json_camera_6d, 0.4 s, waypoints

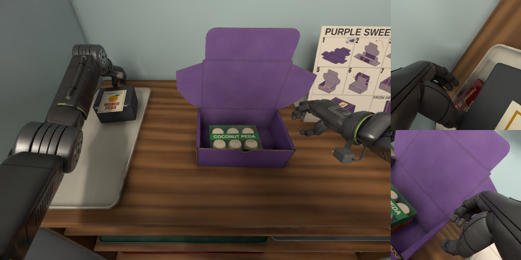R 268 -16 472, -15 29 94, -28 -93 24, 30, tips 12 18 105, 18 60 105, 3 61 105, -11 61 102, -23 63 91. L -298 -168 723, -16 62 76, -16 75 -64, 55, tips 24 -7 105, 18 -74 105, 3 -74 105, -10 -74 102, -23 -76 91. Base. Camera 1292, 0 -69 -72
{"right": {"position": [0.268, -0.016, 0.472], "rotation": [-0.949, 0.225, -0.223, -0.278, -0.929, 0.243], "gripper": 0.030, "thumb": [0.012, 0.018, 0.105], "index": [0.018, 0.060, 0.105], "middle": [0.003, 0.061, 0.105], "ring": [-0.011, 0.061, 0.102], "little": [-0.023, 0.063, 0.091]}, "left": {"position": [-0.298, -0.168, 0.723], "rotation": [0.974, 0.225, 0.015, -0.163, 0.748, -0.644], "gripper": 0.055, "thumb": [0.024, -0.007, 0.105], "index": [0.018, -0.074, 0.105], "middle": [0.003, -0.074, 0.105], "ring": [-0.010, -0.074, 0.102], "little": [-0.023, -0.076, 0.091]}, "base": [0.000, 0.000, 0.000]}

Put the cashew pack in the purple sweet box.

{"right": {"position": [0.269, -0.016, 0.473], "rotation": [-0.949, 0.225, -0.222, -0.278, -0.929, 0.243], "gripper": 0.030, "thumb": [0.012, 0.018, 0.105], "index": [0.018, 0.060, 0.105], "middle": [0.003, 0.061, 0.105], "ring": [-0.011, 0.061, 0.102], "little": [-0.023, 0.064, 0.091]}, "left": {"position": [-0.300, -0.168, 0.723], "rotation": [0.974, 0.227, 0.017, -0.167, 0.765, -0.622], "gripper": 0.067, "thumb": [0.020, 0.006, 0.103], "index": [0.018, -0.074, 0.105], "middle": [0.003, -0.075, 0.105], "ring": [-0.010, -0.074, 0.102], "little": [-0.023, -0.076, 0.091]}, "base": [0.000, 0.000, 0.000]}
